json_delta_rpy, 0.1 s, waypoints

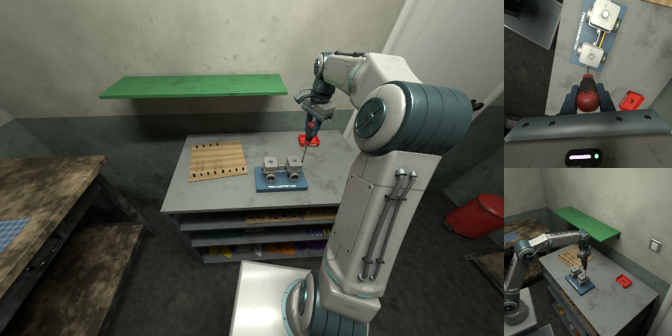R 592 7 300, 1 -1 -100, 83 56 0, 31. Camera 3 161 672, 69 9 -72, 13 -99 0

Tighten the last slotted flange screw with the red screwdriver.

{"arm": {"position": {"x": -0.7, "y": -1.4, "z": 0.5}, "rotation": {"roll": 0.0, "pitch": 0.2, "yaw": 28.6}, "grip": 0.21}}
